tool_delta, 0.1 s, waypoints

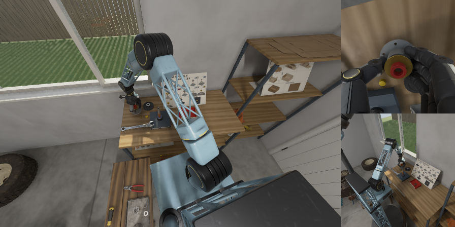R -318 799 663, 0 100 1, 12 -1 99, 47, tips 0 -35 175, 30 21 177, 0 36 178, -30 20 177. Camera 855, 0 80 60, 100 0 0

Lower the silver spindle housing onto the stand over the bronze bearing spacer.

R500500498501499500485t500517495i500495498m500484496r500496499
